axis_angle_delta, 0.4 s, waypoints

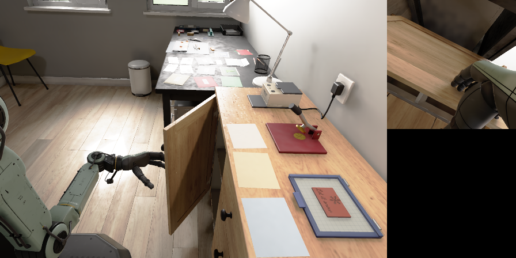R 357 350 536, 85 -48 -22, 50 87 0, 108, tips 19 -7 149, 27 119 150, 5 120 150, -16 120 145. Camera 476 -319 1251, 2 82 -57, 100 0 3

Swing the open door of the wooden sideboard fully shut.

position: 7.6 -4.1 0.0; rotation: -0.04 -0.01 -1.00 7.2; gripper: 10.8; thumb: 0.0 0.0 0.0; index: 0.0 0.0 0.0; middle: 0.0 0.0 0.0; ring: 0.0 0.0 0.0
